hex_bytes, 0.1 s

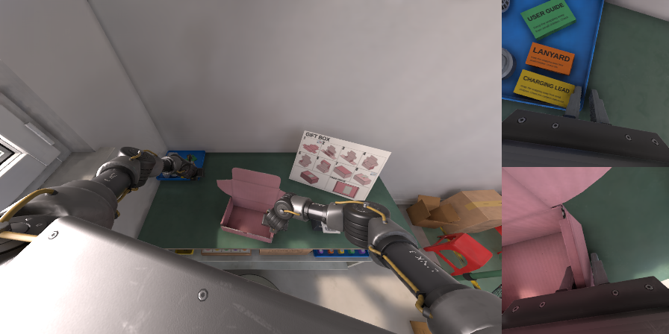R 111 826 300, 4 97 23, 97 2 -25, 22. L -313 825 608, 0 87 48, 100 0 0, 17. Base. Camera 1626, 0 78 63, 100 0 0

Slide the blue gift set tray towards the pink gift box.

800800800800800800CDE800800800800800800D91800800800
